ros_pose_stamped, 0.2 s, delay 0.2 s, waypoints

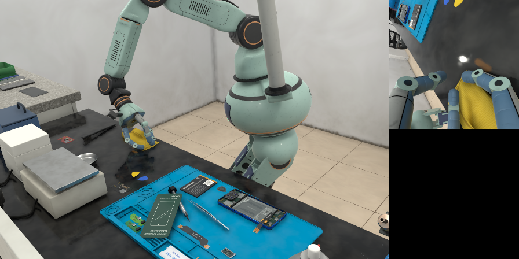R 343 291 21, -50 59 -64, 42 -48 -77, 28, tips 0 -22 147, 19 11 146, -19 11 147. Camera 120 1379 557, 5 -91 -42, -100 -2 -7
pose: {position: {x: 0.3429, y: 0.2914, z: 0.0211}, orientation: {x: -0.849, y: -0.314, z: 0.146, w: 0.399}}
gripper: {position: 0.0275}
thumb: {thumb_x: 0.0000, thumb_y: -0.0216, thumb_z: 0.1468}
index: {index_x: 0.0187, index_y: 0.0111, index_z: 0.1463}
middle: {middle_x: -0.0192, middle_y: 0.0107, middle_z: 0.1468}

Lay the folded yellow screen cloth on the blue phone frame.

pose: {position: {x: 0.3432, y: 0.2907, z: 0.0172}, orientation: {x: -0.853, y: -0.310, z: 0.144, w: 0.395}}
gripper: {position: 0.0244}
thumb: {thumb_x: 0.0000, thumb_y: -0.0186, thumb_z: 0.1458}
index: {index_x: 0.0167, index_y: 0.0098, index_z: 0.1456}
middle: {middle_x: -0.0157, middle_y: 0.0089, middle_z: 0.1451}
